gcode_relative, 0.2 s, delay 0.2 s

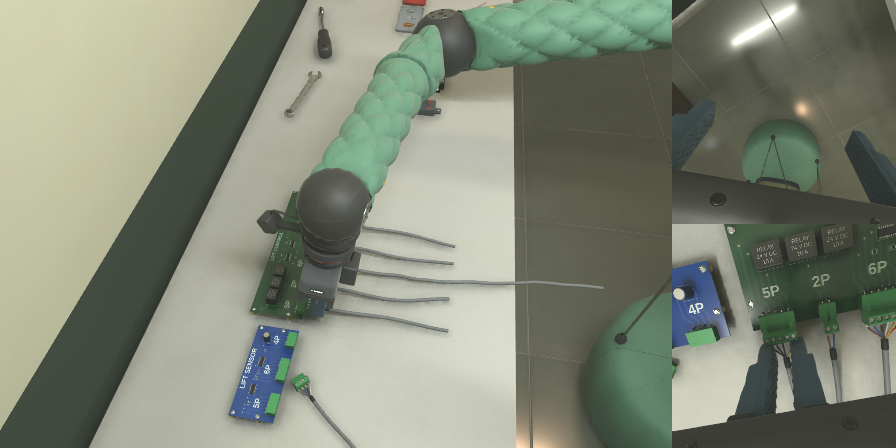R 910 -341 828, 9 -9 -99, -70 -71 0, 13. L 732 157 993, 0 0 -100, 0 -100 0, 110. Camera 1154 98 1532, -36 -58 -73, -83 56 -2

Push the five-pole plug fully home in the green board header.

T1 G91 G1 X-5.6 Y8.5 Z2.4 A0.0 B0.0 C0.0 S12.7
T2 G91 G1 X0.9 Y-0.8 Z-0.5
